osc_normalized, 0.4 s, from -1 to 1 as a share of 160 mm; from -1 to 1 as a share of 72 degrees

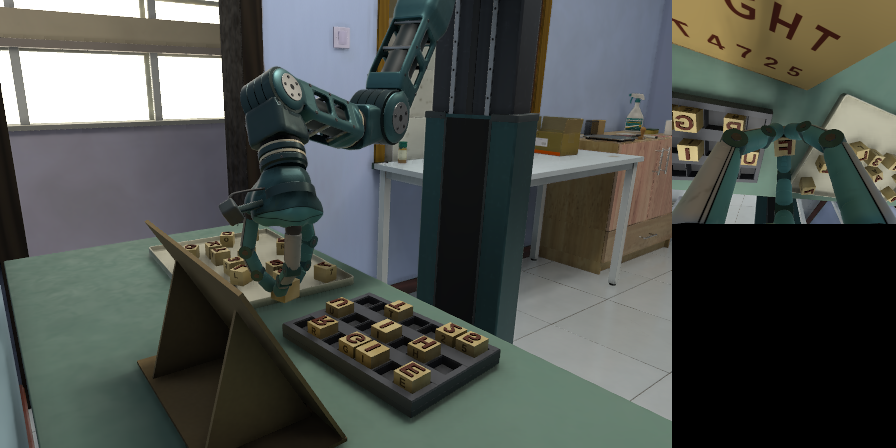R 569 105 77, 1 -13 -99, -35 -93 12, 21, tips 0 -10 152, 8 5 151, -32 19 153. Base. Camera 960 600 332, -69 -68 -27, -70 71 1

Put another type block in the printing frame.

[-0.027, 0.179, -0.021, -0.005, 0.002, -0.140, 0.92, 0.000, 0.000, 0.000, 0.000, 0.000, 0.000, 0.000, 0.000, 0.000, 0.000, 0.000, 0.000]
